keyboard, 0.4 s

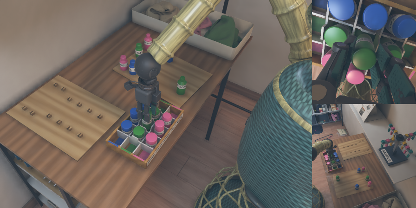R -8 802 687, 0 100 0, 52 0 86, 35. Camera 1726, 2 74 67, 100 -3 0

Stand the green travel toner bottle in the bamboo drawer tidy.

> d1 f25 x3
